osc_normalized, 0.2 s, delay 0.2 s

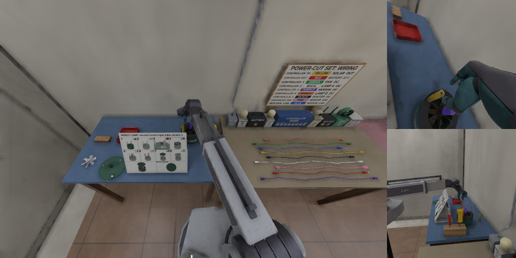R 617 441 232, 0 0 -100, 61 79 0, 15, tips 15 24 122, 15 72 123, 7 36 87, -9 31 78, -18 32 70. Base. Camera 28 192 893, 62 17 -77, 27 -96 0

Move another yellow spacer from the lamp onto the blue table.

[0.005, 0.002, -0.118, 0.000, 0.000, 0.000, 0.66, 0.000, 0.000, 0.000, 0.000, 0.000, 0.000, 0.000, 0.000, 0.000, 0.000, 0.000, 0.000, 0.000, 0.000, 0.000, 0.000, 0.000, 0.000]
